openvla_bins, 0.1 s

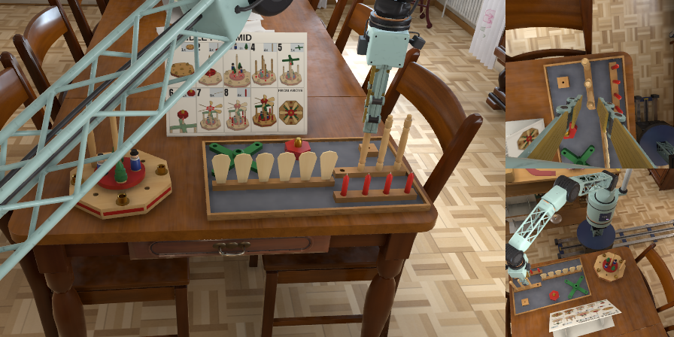R 295 -124 1268, -4 82 57, -14 56 -82, 40. Base. Camera 1544, 4 -82 -57

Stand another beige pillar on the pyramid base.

128 131 130 128 128 128 58 128 128 128
